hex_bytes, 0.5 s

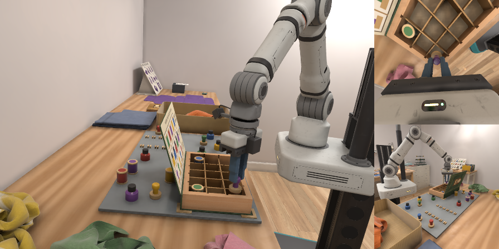R 147 304 591, 0 100 0, 73 -1 69, 18. Camera 402, 2 29 96, 100 -7 0

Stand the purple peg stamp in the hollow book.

8147F59B4800800800FF8
